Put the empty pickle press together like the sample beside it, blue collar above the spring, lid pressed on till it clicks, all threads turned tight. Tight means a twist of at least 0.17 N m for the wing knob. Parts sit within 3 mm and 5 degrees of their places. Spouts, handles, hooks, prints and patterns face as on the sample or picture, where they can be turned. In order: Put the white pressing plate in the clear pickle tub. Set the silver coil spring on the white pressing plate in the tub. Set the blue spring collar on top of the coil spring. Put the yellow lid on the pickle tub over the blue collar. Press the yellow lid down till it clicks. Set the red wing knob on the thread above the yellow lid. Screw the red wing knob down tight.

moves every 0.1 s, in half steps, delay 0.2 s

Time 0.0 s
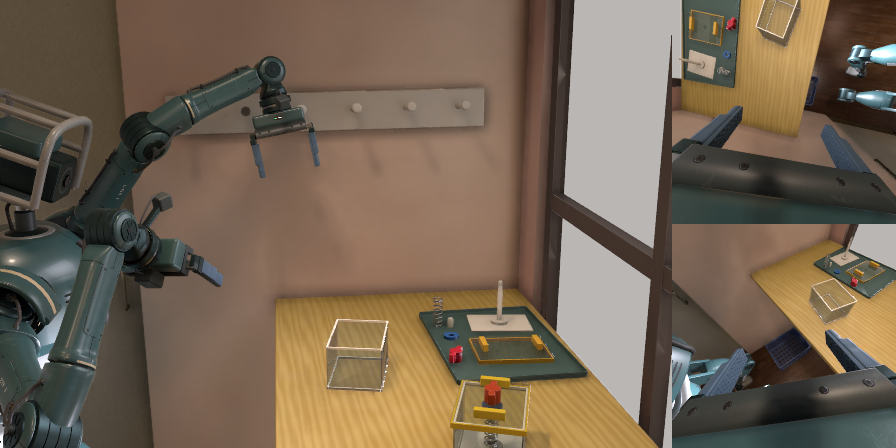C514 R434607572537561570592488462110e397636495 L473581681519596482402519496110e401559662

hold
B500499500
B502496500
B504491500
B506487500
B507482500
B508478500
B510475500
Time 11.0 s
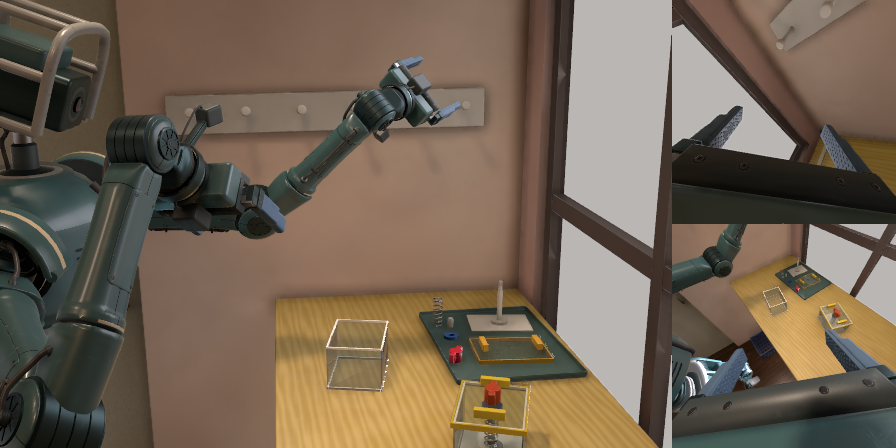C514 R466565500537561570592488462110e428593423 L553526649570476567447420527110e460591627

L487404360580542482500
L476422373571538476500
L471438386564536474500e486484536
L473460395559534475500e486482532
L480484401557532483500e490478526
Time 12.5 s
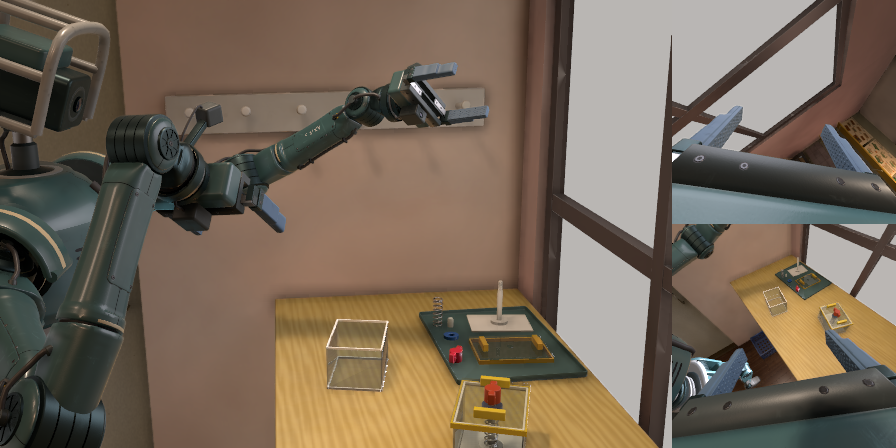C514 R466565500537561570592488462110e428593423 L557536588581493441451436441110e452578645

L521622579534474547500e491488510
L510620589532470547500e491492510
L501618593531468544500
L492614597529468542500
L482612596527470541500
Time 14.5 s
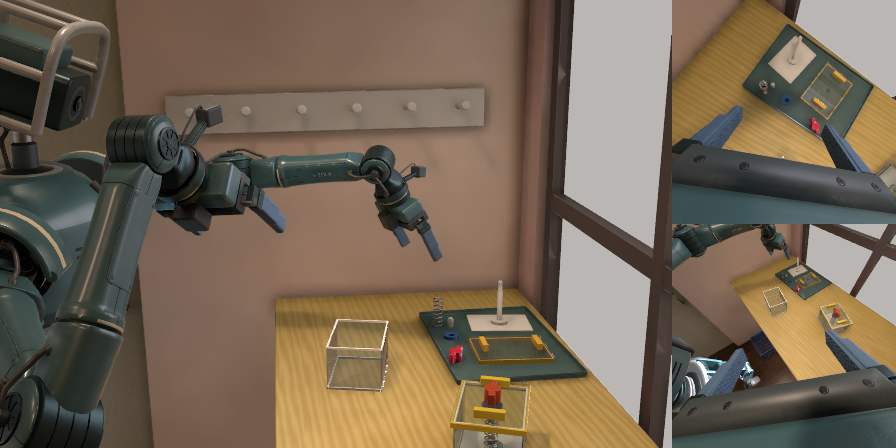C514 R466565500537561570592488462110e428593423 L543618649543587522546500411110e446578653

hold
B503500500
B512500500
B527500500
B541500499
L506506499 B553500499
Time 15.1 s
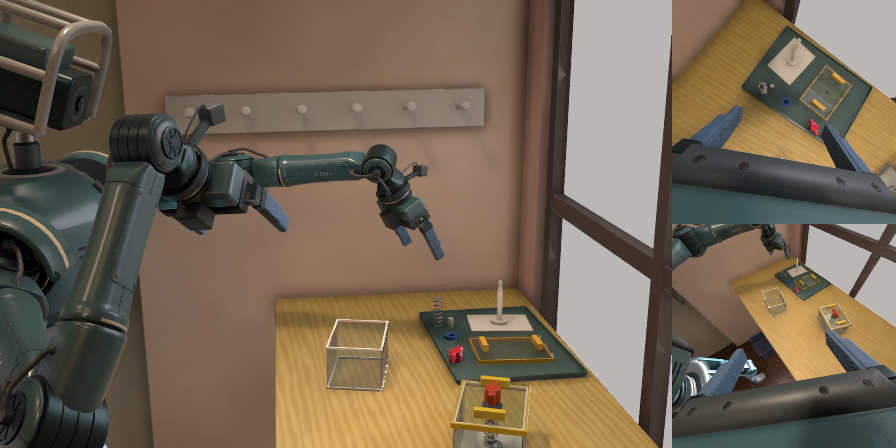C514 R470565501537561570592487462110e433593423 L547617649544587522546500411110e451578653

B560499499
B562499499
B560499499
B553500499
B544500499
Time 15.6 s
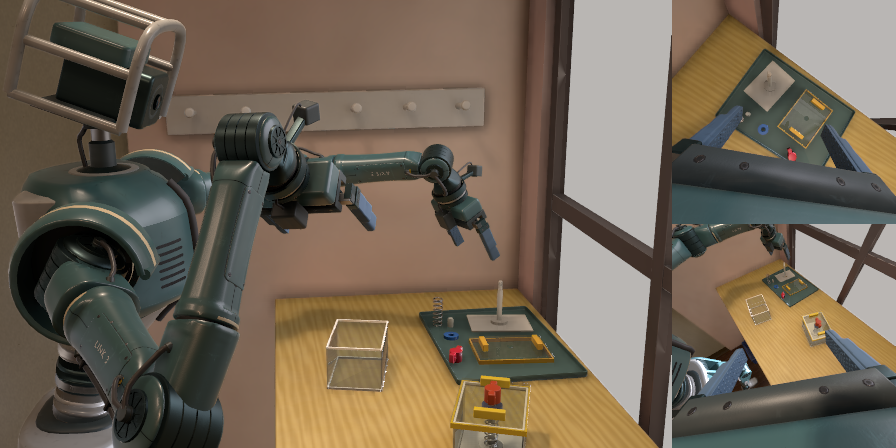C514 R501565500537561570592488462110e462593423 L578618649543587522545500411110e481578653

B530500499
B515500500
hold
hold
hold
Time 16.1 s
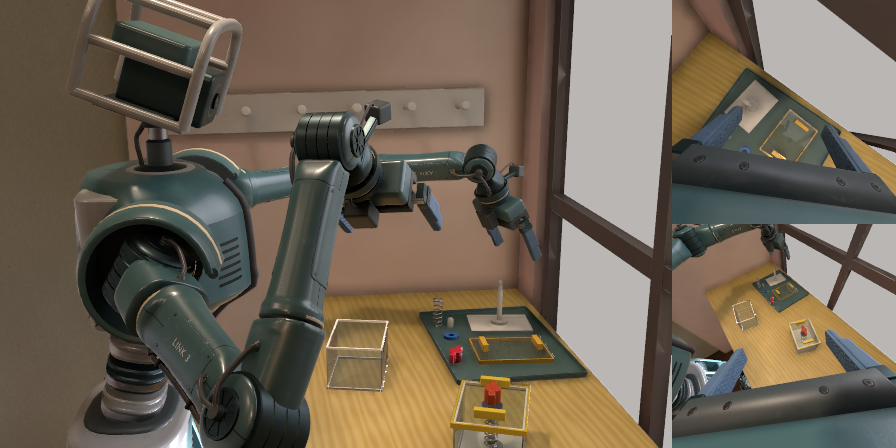C514 R515565501537561570592488462110e476593423 L593618649543588522545500411110e496578653

hold
hold
hold
hold
hold
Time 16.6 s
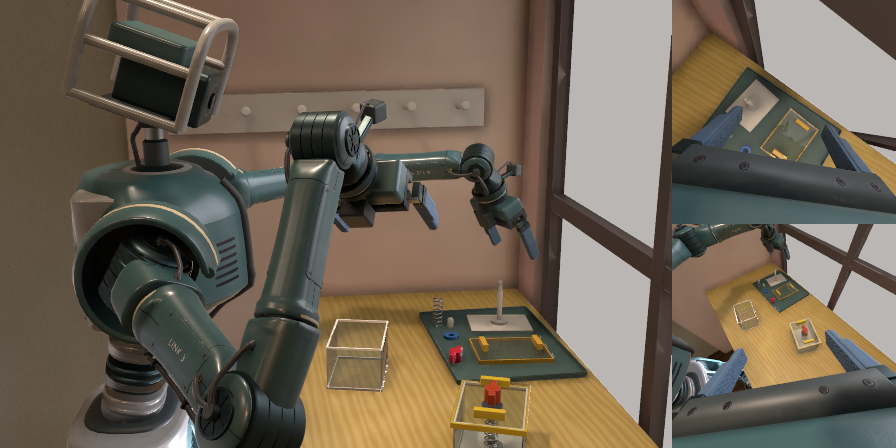C514 R514565501537561570592488462110e476593423 L592618649543587522545500411110e495578653

L501488502500500500460
L500482508500500500460
L498496526500500500460
L498524545500500500460
L498548561500498502460
L497558565498498501460
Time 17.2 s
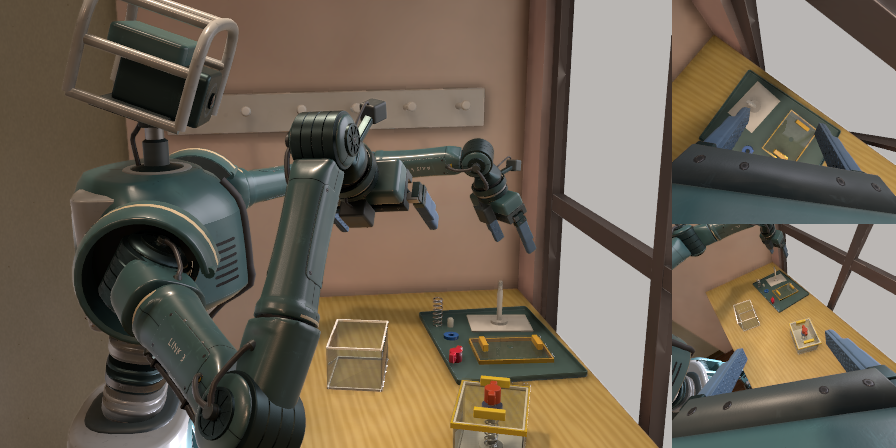C514 R514565500537561570592488462110e476593423 L592617652543587522545500411082e494579654

L496560561498498501467
L496552552
L499538539
L498524526
L500512510
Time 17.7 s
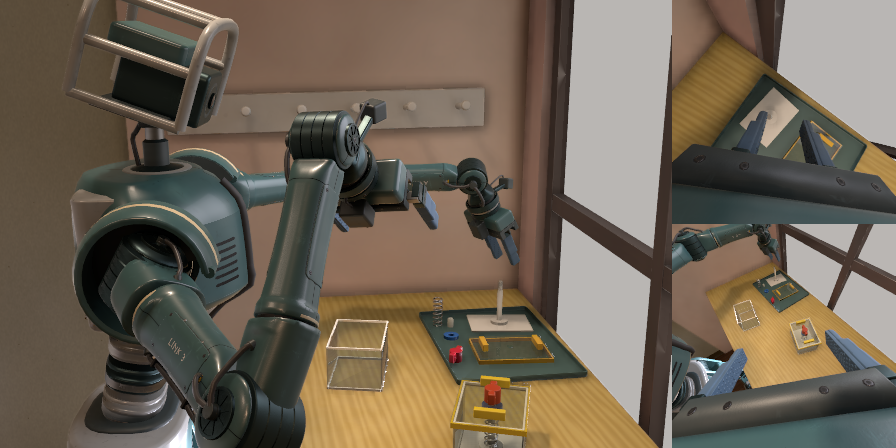C514 R514565501537561570592488462110e476593423 L591632668542588522547500412036e493584655

L499504504
hold
hold
L506512510502498499500
L510528517503498495500
L507554514
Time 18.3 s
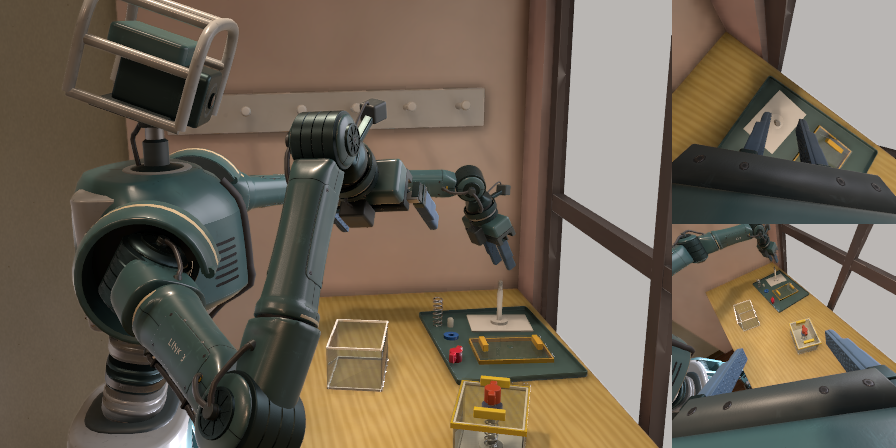C514 R514565501537561570592488462110e476593423 L592634670542588522547500412036e493585655

L503572505
L500576500
L500568498
L500550500
L500532500
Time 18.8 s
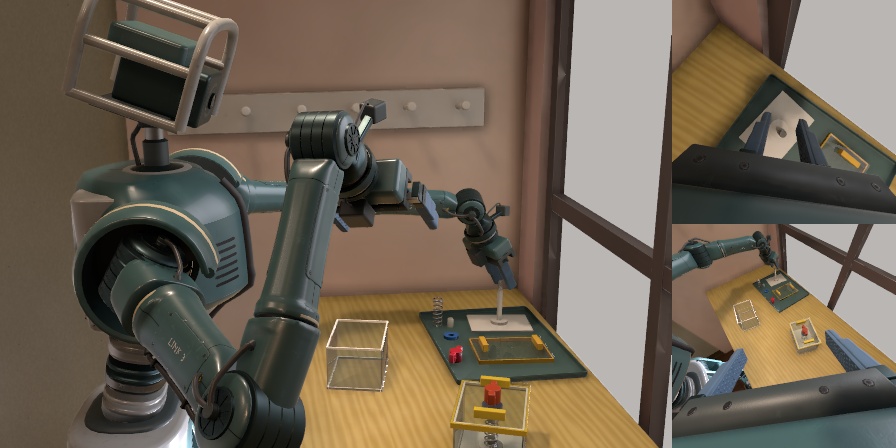C514 R514565501537561570592488462110e476593423 L593649672544587523547500412036e495592652

L500514500
hold
hold
L500500500500500500472
hold
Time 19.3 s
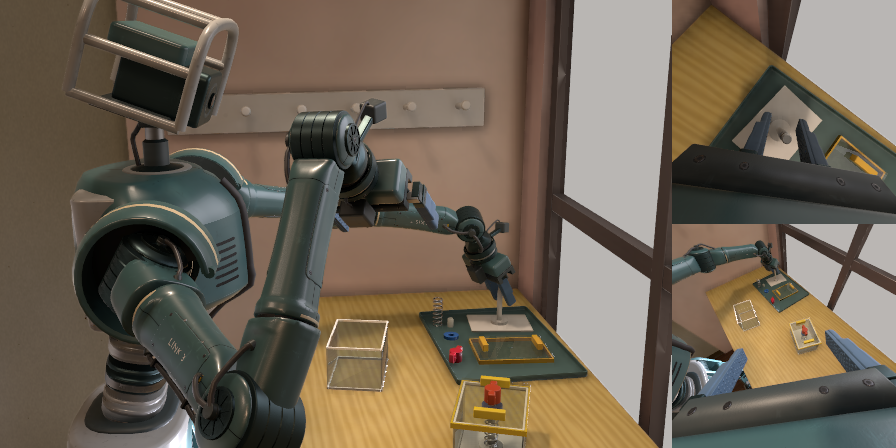C514 R514565501537561570592488462110e476593423 L593655672544587523547500412036e495594651

hold
hold
hold
hold
hold
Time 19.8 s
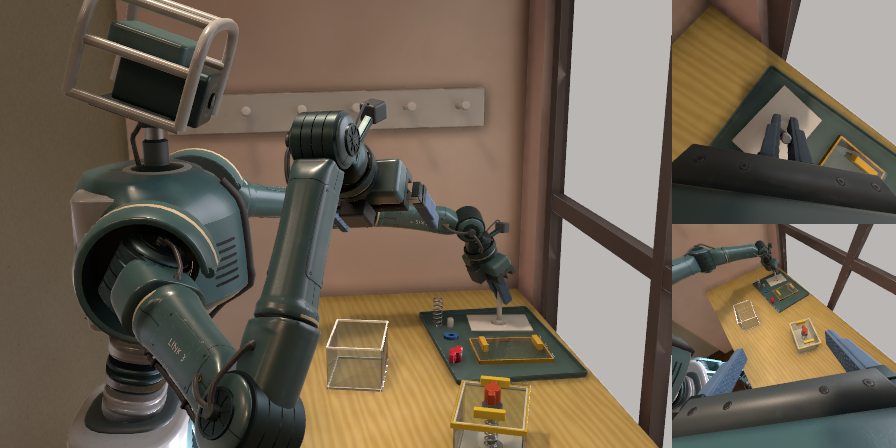C514 R514565501537561570592488462110e476593423 L593655672544587523547500412011e495594651

L500500500500500500497
L500500500500500500497
L500500500500500500497
L500500500500500500497
L500500500500500500497
L500500500500500500497
L500500500500500500497
L500500500500500500497
L500500500500500500497
L500498500500500500497
L500486500500500500497
L498470500500500500497
L495444497500506500497
L488426491500512500497
L475424482500524500497
L465434473500532500497
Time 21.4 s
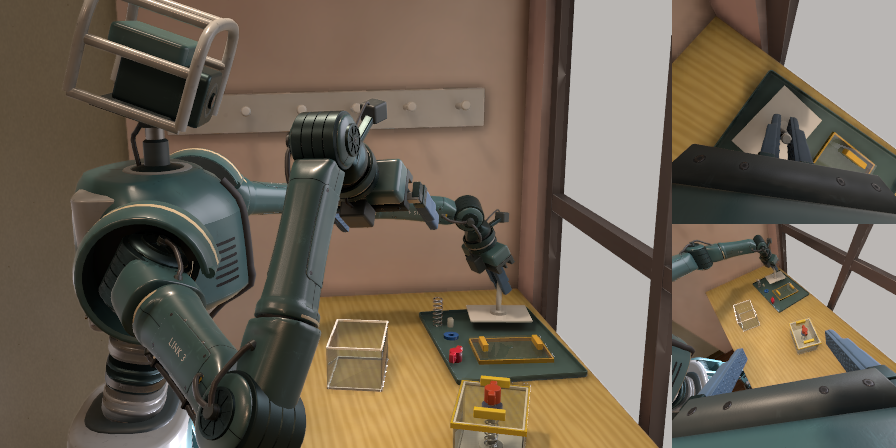C514 R514565501537561570592488462110e476593423 L591643671545587521542500409011e492590655

L452448466500536500497
L444460460500538500497
L436476456500540500497
L433486454500540502497
L433492454500538502497
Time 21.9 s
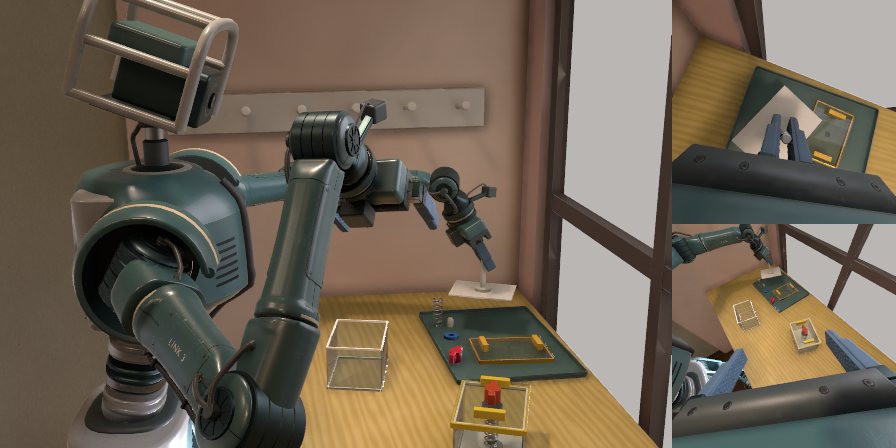C514 R514565501537561570592488462110e476593423 L577632661550587506510501400011e477585669

L433492454500538500497
L431494453498540500497
L429494453498540501497
L431494453500538502497
L431494453500538500497
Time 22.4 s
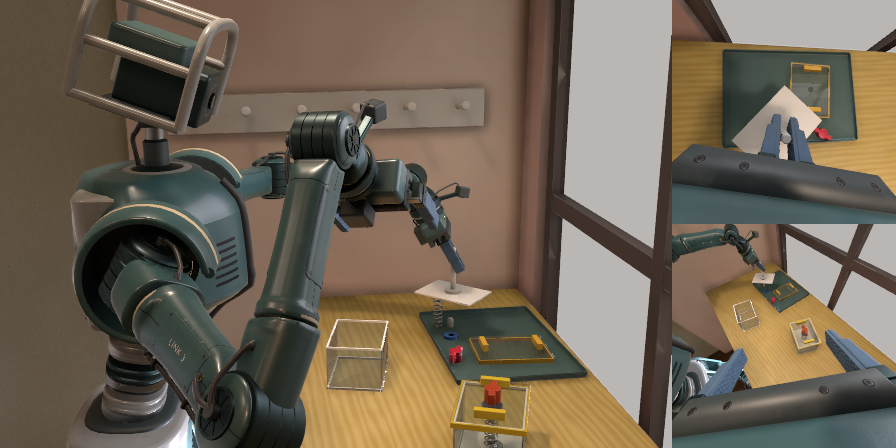C514 R514565501537561570592488462110e476593423 L561630651549587490479501402011e462584677

L431494453500538500500
L431492453498540501497
L431492453500540502497
L428494455500538502497
L428494455500538500497
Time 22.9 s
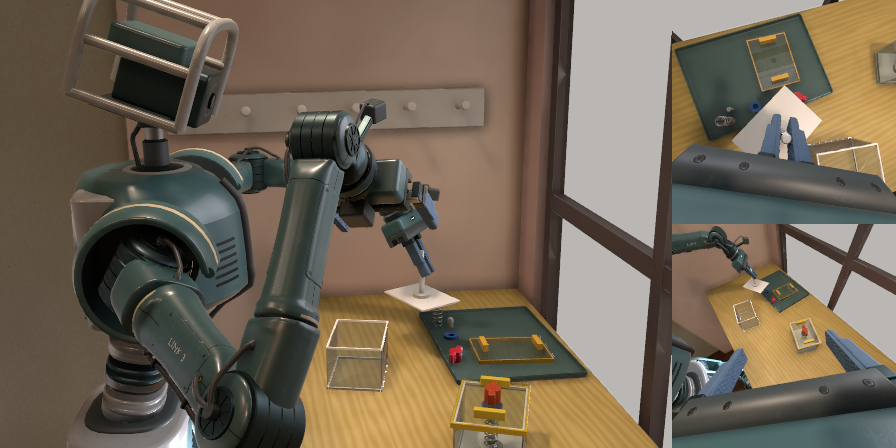C514 R514565501537561570592488462110e476593423 L542628639542587475447501416011e449581680

L428492455498538500497
L430492455500538500497
L428494455500538502497
L428494455500538502497
L428496457500538502497
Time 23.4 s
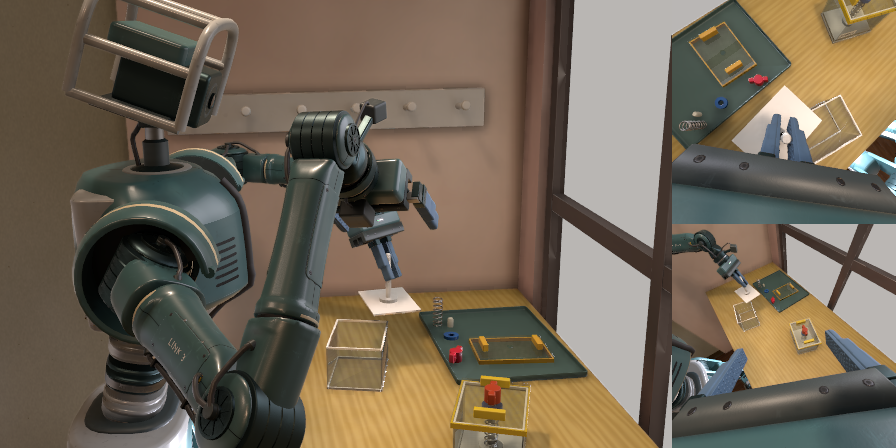C514 R514565501537561570592488462110e476593423 L523627627531587463421502438011e439578681

L429504459500534500497
L435510462500528500497
L453516473500518500500
L475518484500508502500
L491512494
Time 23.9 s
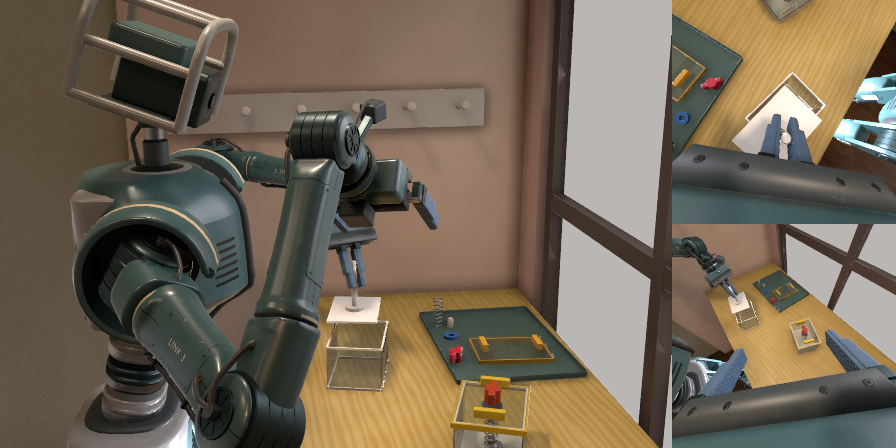C514 R514565501537561570592488462110e476593423 L506629617520588456407502462011e432576681

hold
hold
hold
L506502493500500500497
L512504484500500500497
L516506475
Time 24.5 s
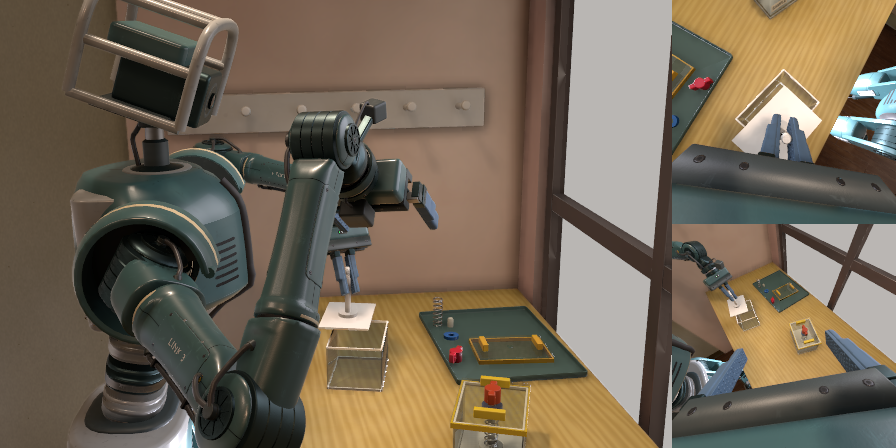C514 R514565501537561570592488462110e476593423 L506630615519588456407501463011e432576681

L517508471500498500497
L515510473
L511510478
L507512487
L503516495498500500497
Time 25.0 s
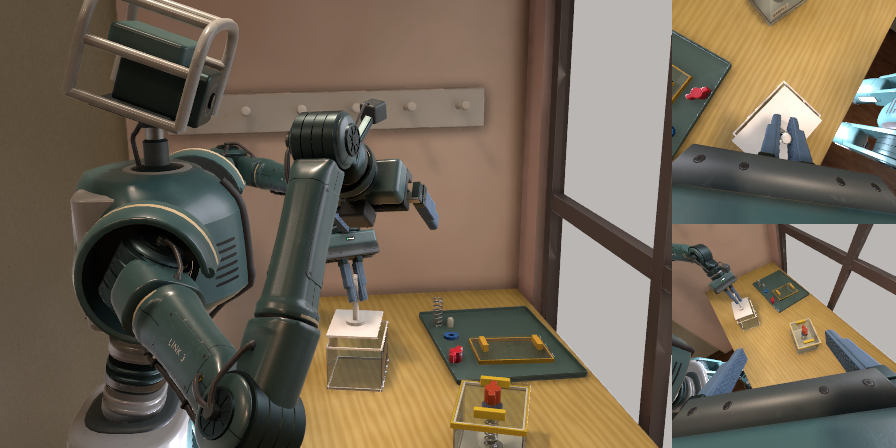C514 R514565501537561570592488462110e476593423 L510633609519588456408501462011e441579681

L502518499498500500497
L500520500500500498497
L500526500500500498497
L498534500500500500500
L500548500
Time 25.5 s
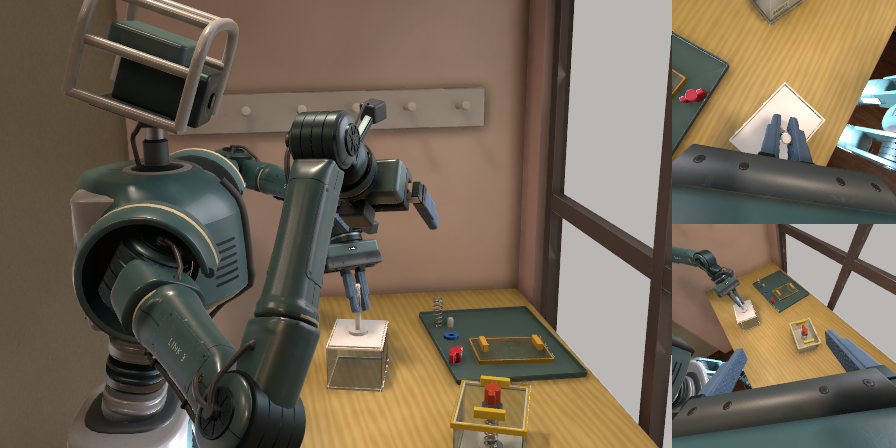C514 R514565501537561570592488462110e476593423 L510638608520587455408501462011e442580681

L500560500500500500497
L500564500
L500558500
L498544500
L500526500500500500497
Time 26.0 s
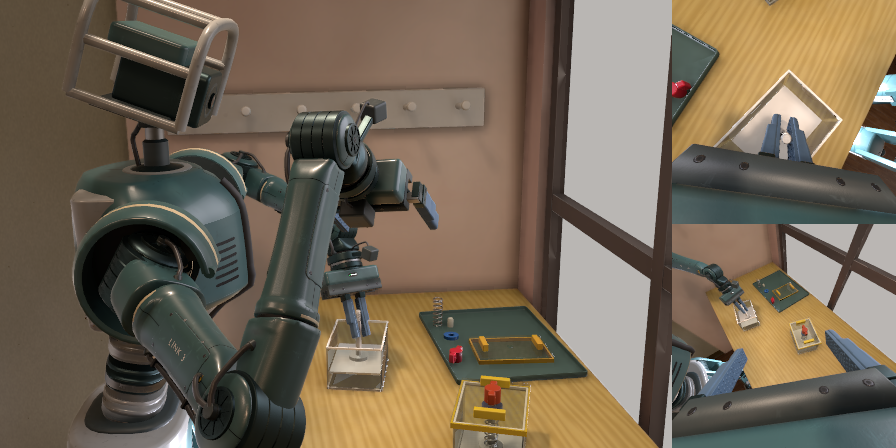C514 R514565501537561570592488462110e476593423 L510652608520587455407501462011e445584681

L500512500500500500497
L500504502502500500497
Le503492503
hold
hold
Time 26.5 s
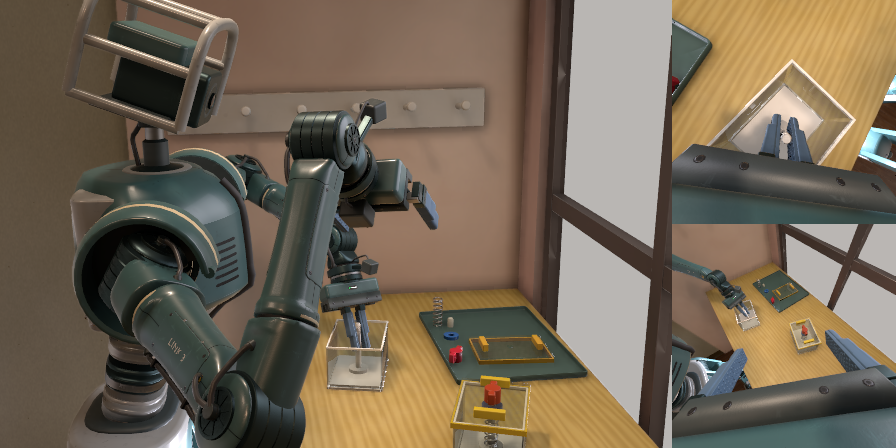C514 R514565501537561570592488462110e476593423 L510656608519587455407501462011e446584680

L500500500500500500500
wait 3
L500498498
L502498499500500500497
L502498499500500500515
L500500500
hold
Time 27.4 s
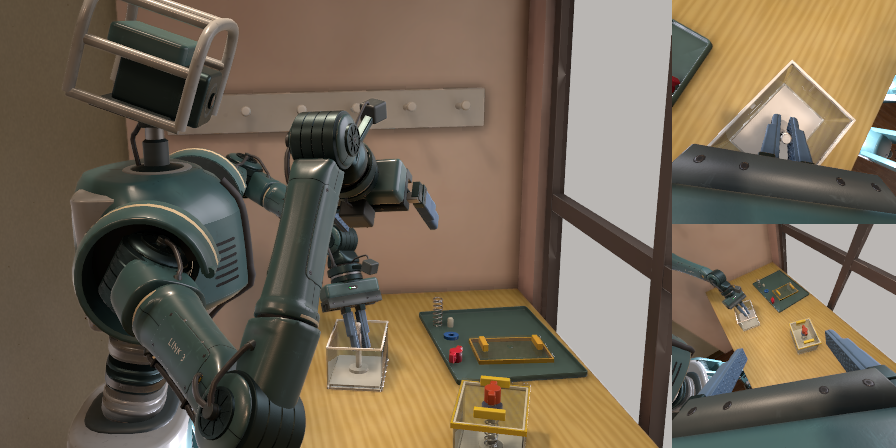C514 R514565501537561570592488462110e476593423 L510656608519587455407501462015e446584680

hold
L500498500
L500484500
L501464502500498500516
L506436508502490500500
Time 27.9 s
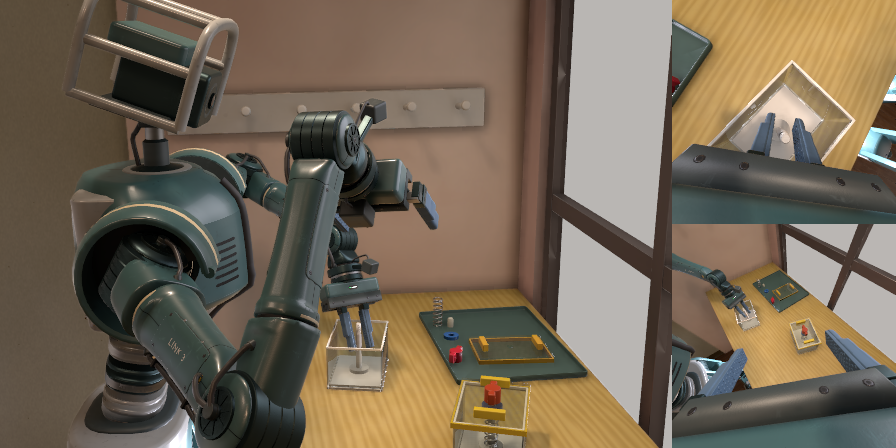C514 R514565501537561570592488462110e476593423 L510653608519587455408501462026e446583680

L513416513501480502500
L526412531501470502500
L538426550501464504500
L552456569503460505500
L560484580503460505500
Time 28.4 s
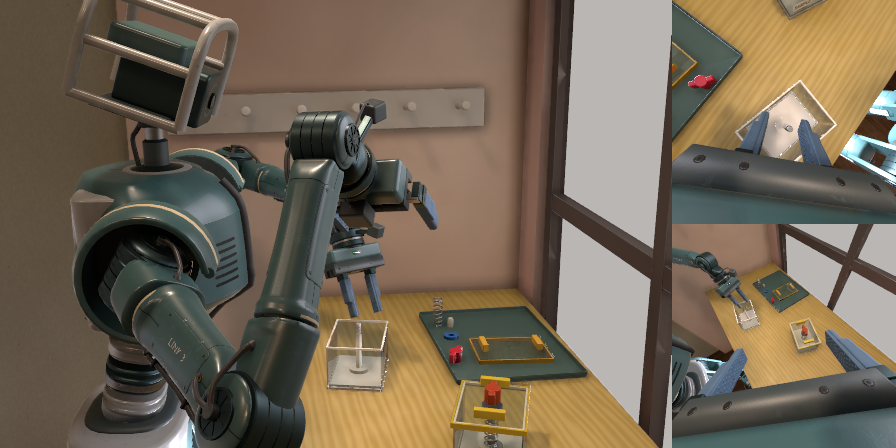C514 R514565501537561570592488462110e476593423 L516634616527588462419500441042e441579681

L564506585503460503500
L564518587503460503500
L564524587503460503500
L564524587503460503500
L562524586503460503500
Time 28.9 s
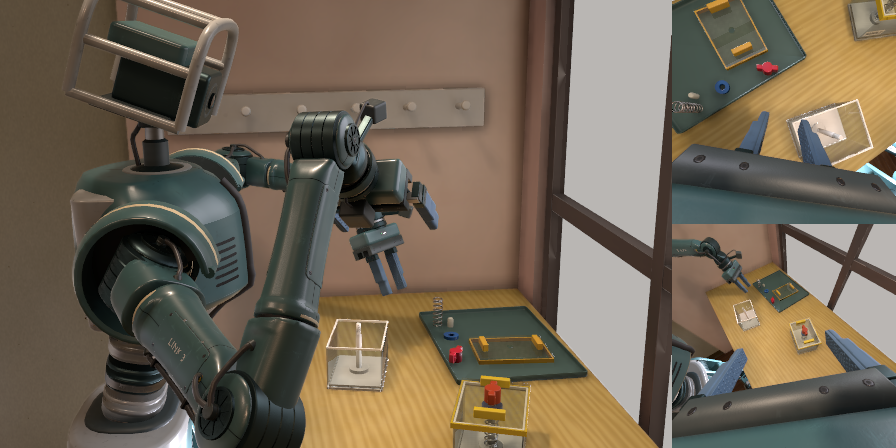C514 R514565501537561570592488462110e476593423 L533636639535590476445499416042e444580681

L560524586503460503500
L562524586503460503500
L560522586503462503500
L559522583503464503500e548510489
L553520574503468503500e550504487
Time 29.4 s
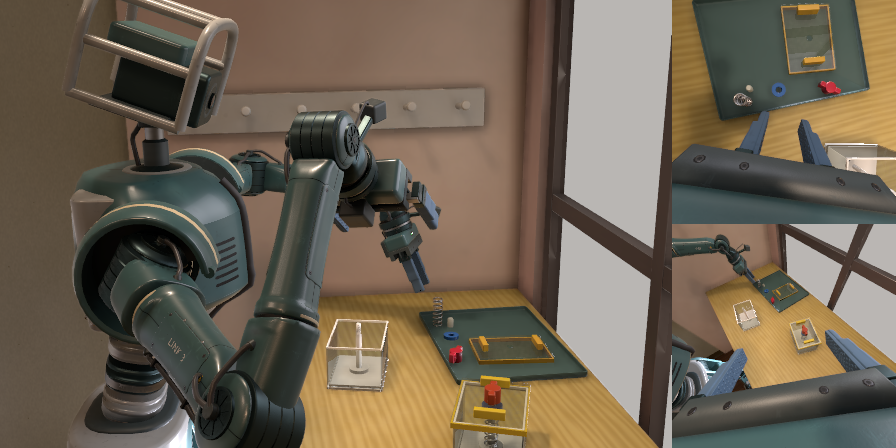C514 R514565501537561570592488462110e476593423 L548642659538592489475499403042e453584679

L541514555501480502500e538506488
L525510535502492500500
L512506517
hold
hold
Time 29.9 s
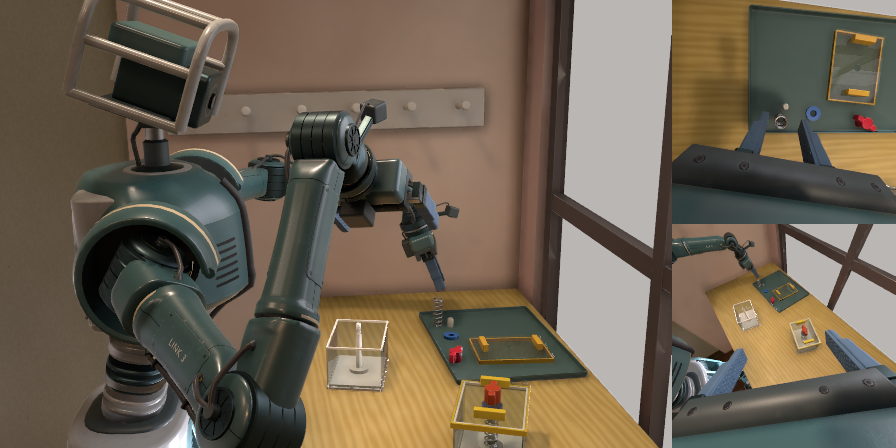C514 R514565501537561570592488462110e476593423 L557645672538592496490500400042e462585676

hold
hold
L498512500500490500500
L497524497500482500500
L497534497500478500500
L498538500500476500500
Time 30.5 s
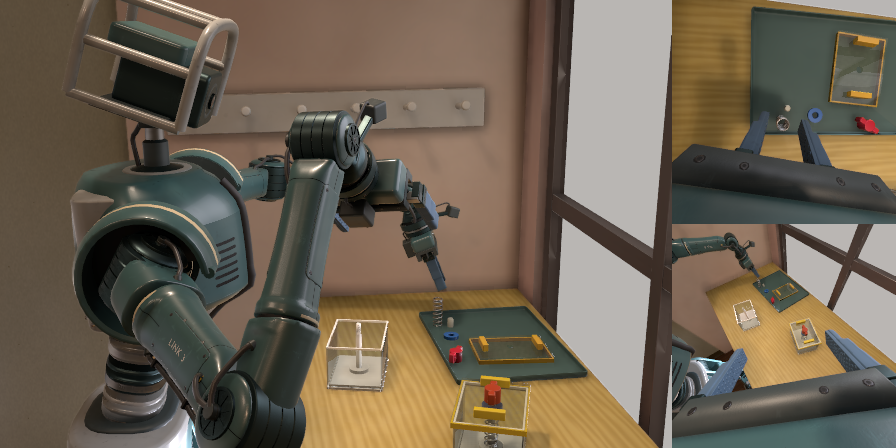C514 R514565501537561570592488462110e476593423 L557647672538592498495500400042e462586676

L500542500500484500500
L500542500
L500532502
L498522501
L500510500500500500500
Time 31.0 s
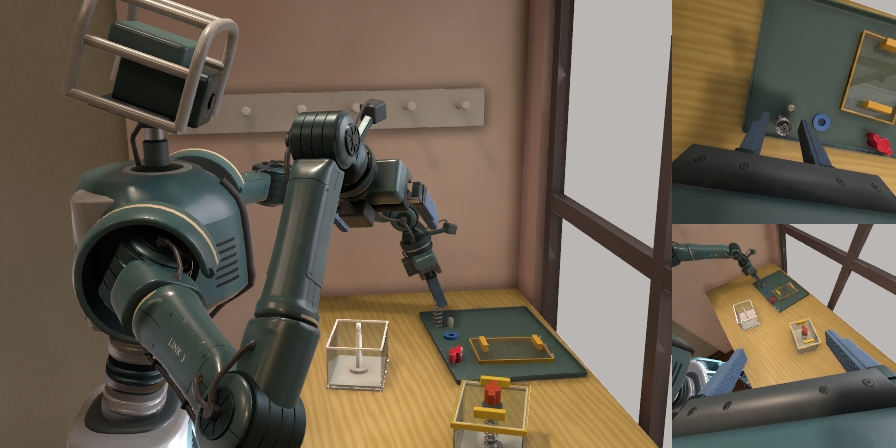C514 R514565501537561570592488462110e476593423 L557657671538592503508500400042e463589676

hold
hold
L500500500500500500474
hold
hold
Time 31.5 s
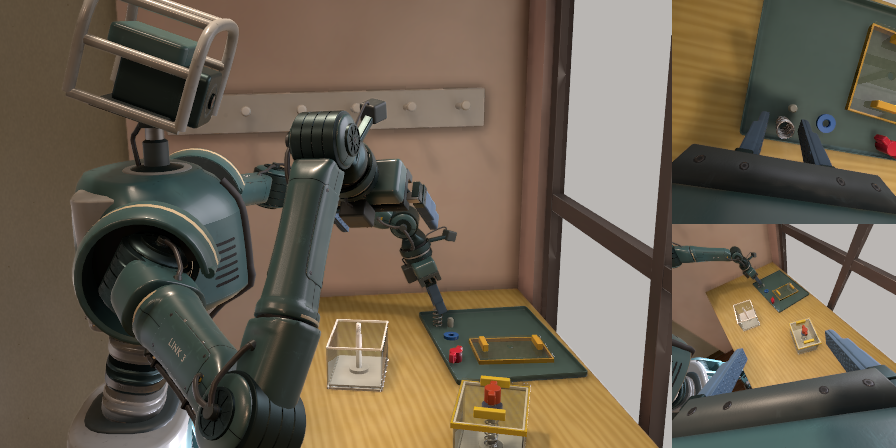C514 R514565501537561570592488462110e476593423 L557659671538592503508500400041e463589675

hold
hold
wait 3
L500484500
L499466498
L493446488500502500500
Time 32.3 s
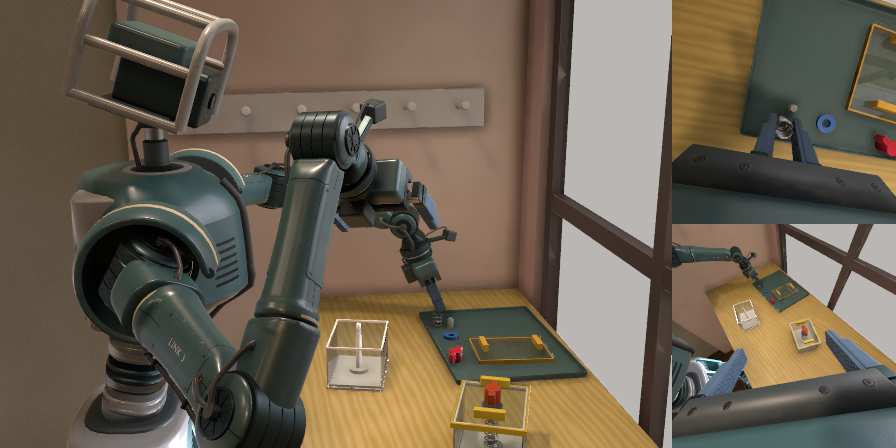C514 R514565501537561570592488462110e476593423 L557659671538592503508500400021e463589676

L483436477500508500500
L467440464500520500500
L456454451500532500500
L452468442500538502500
L450474439500540502500
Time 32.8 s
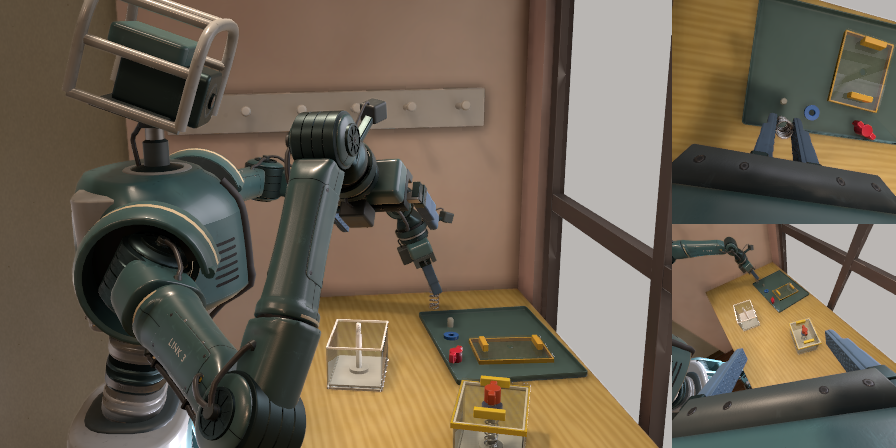C514 R514565501537561570592488462110e476593423 L552645666538592500498501400021e456584678

L449476439500540500500
L447478438500540500500
L447482438500540502500
L447484438500540502500
L447486438500540502500
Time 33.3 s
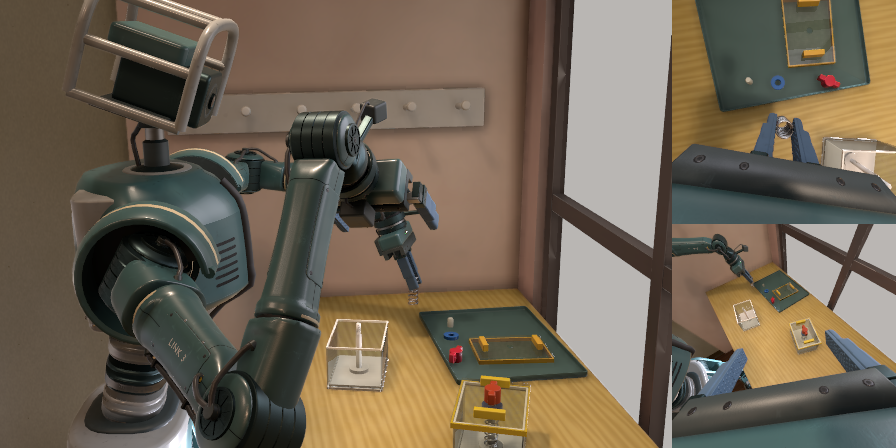C514 R514565501537561570592488462110e476593423 L538638650536593487463502407021e446581680

L447484438500540500500
L445484438500540500500
L445486438500540502500
L445486438500540502500
L447484438498540501500
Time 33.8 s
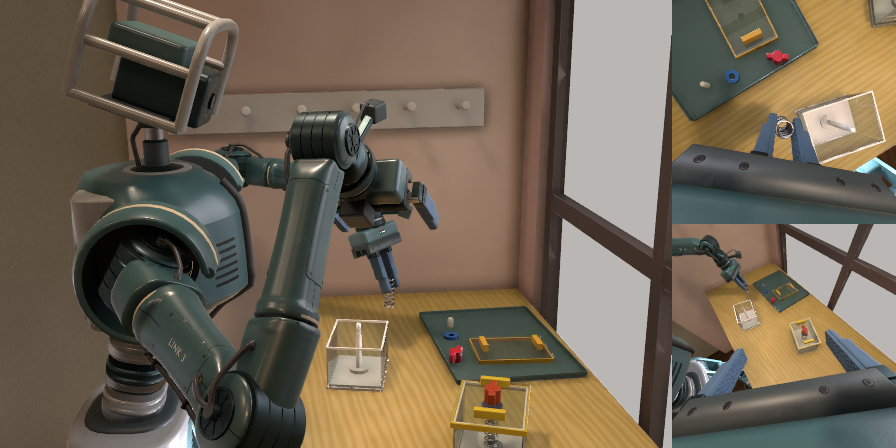C514 R514565501537561570592488462110e476593423 L523634634529593476432502426021e441579681

L446484440498538500500
L448486443500534500500
L458488453500524500500
L472492469500512502500
L487496485
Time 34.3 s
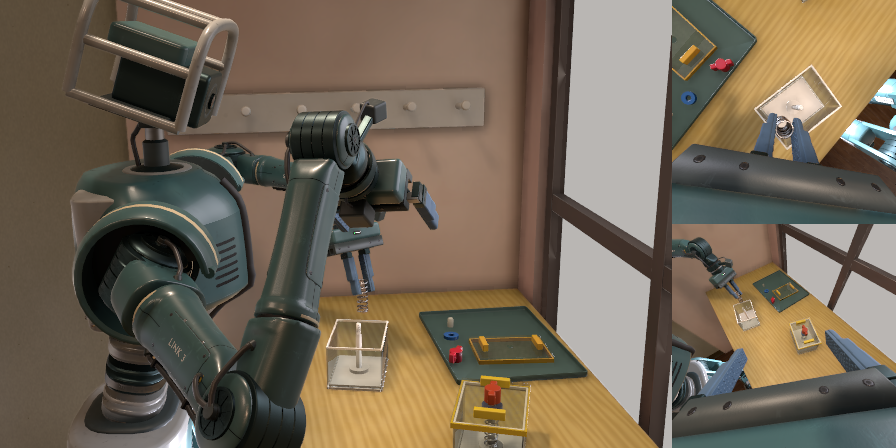C514 R514565501537561570592488462110e476593423 L508631618519593468411502454021e439578681

hold
hold
hold
L503502495
L507502489
L509504486
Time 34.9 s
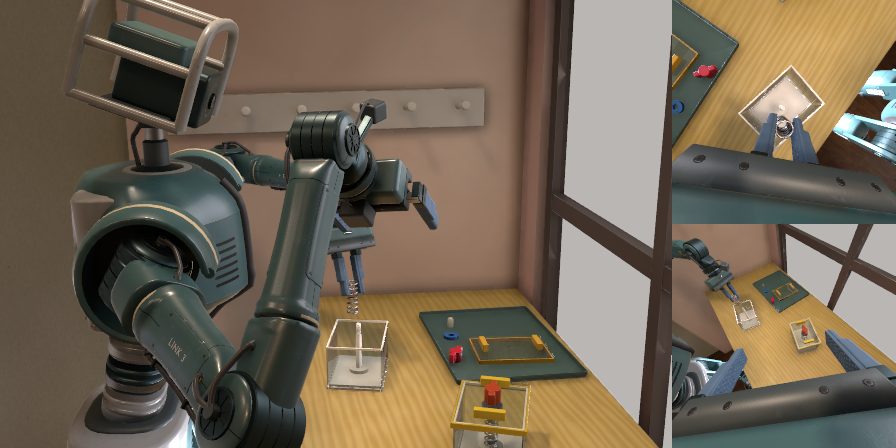C514 R514565501537561570592488462110e476593423 L507630616517593468411501455021e440579681

L510504484
L510506484
L507508487498500500500
L504510491
L501510494
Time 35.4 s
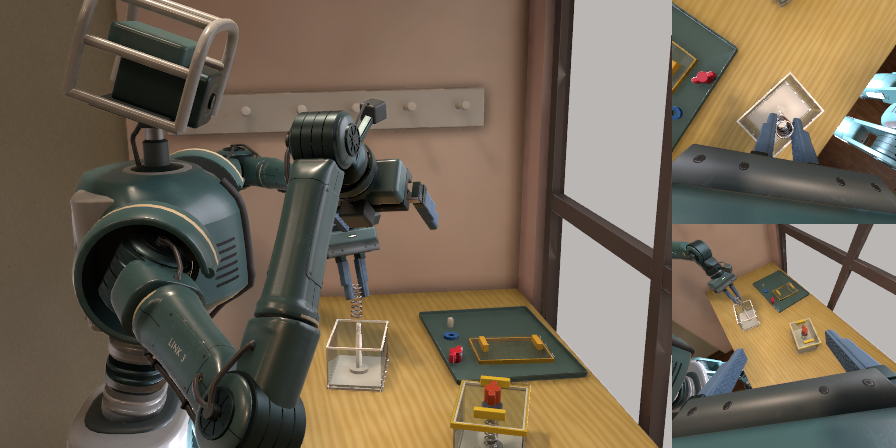C514 R514565501537561570592488462110e476593423 L509631612517593468411501455021e445580681

L500514498
L500520500
L500530500
L500540500
L500554500
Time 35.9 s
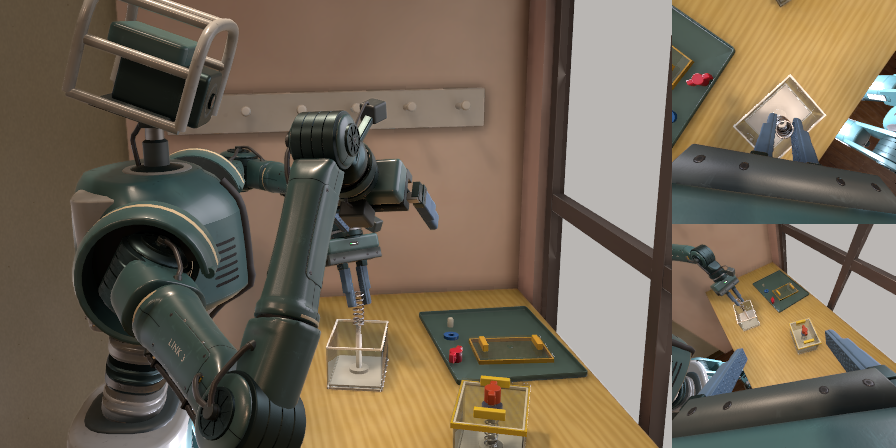C514 R514565501537561570592488462110e476593423 L509636611517593467411501455021e446581681

L502566500
L500570500e513508499
L500566500
L500548500
L498532500
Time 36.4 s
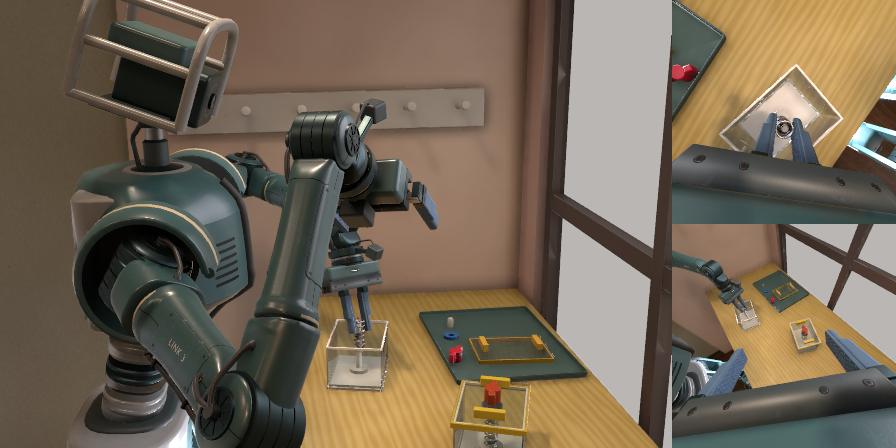C514 R514565501537561570592488462110e476593423 L510652611517593467411501455021e448584680

L500514502
hold
hold
L500500502
hold
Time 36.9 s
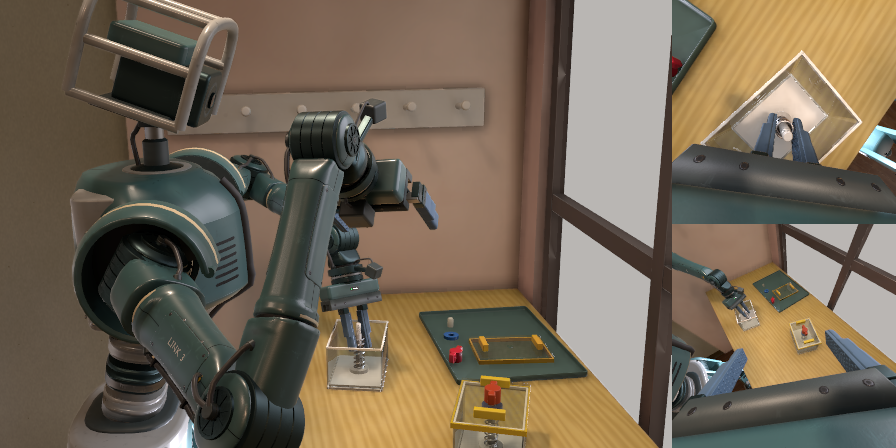C514 R514565501537561570592488462110e476593423 L509657611518593467411501455021e449585680

L501498502
L501498502500500500515
hold
hold
hold
L500498498
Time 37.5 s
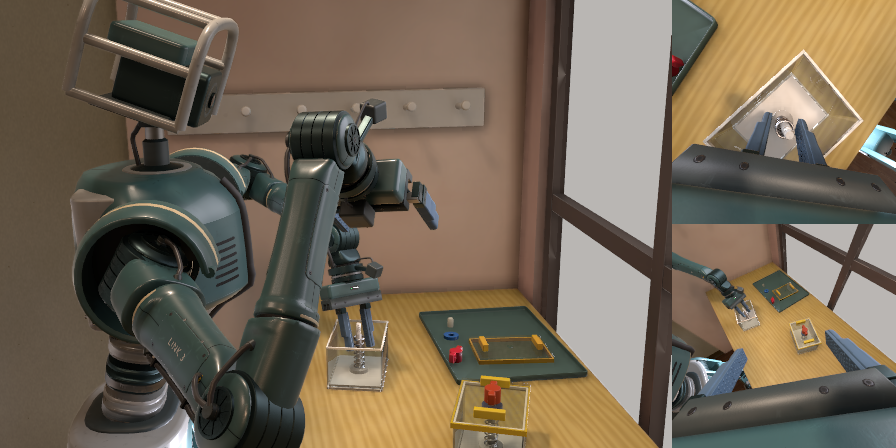C514 R514565501537561570592488462110e476593423 L510656611518593467411501455036e449585680

L500486500
L500468500500500500509
L501442502500494500500
L507422504502486500500
L516412510502476500500
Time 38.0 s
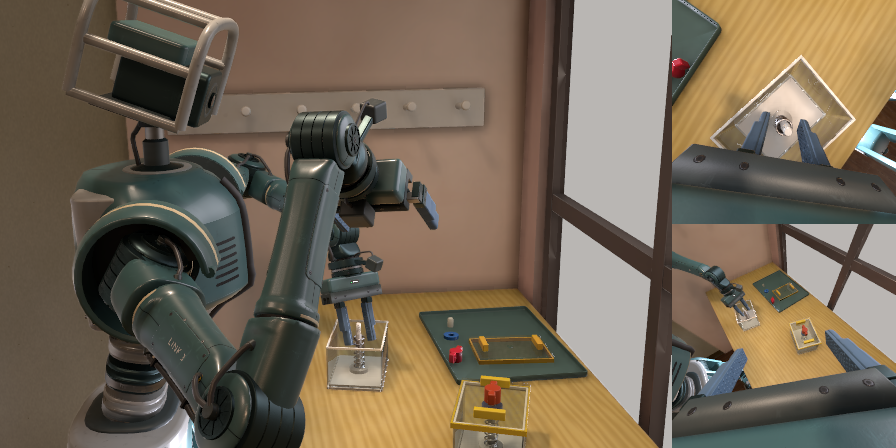C514 R514565501537561570592488462110e476593423 L510650611518593467411501454045e447583680

L525418518500472500500
L540448532500472502500
L553482545500472502500
L567512555500470500500
L576530561500468500500
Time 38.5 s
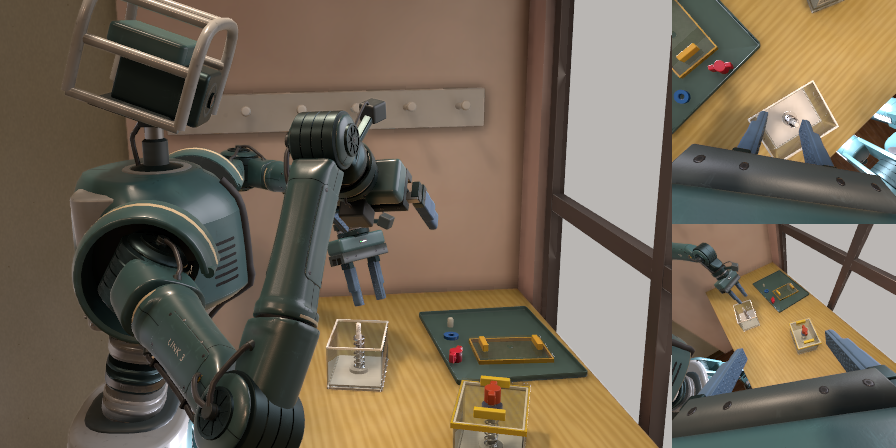C514 R514565501537561570592488462110e476593423 L518634617524593472425500434045e447580680

L577538565502466500500
L579540568502464500500
L579540566502464500500e541508491
L579538566502466500500e542510489
L581536566500466498500
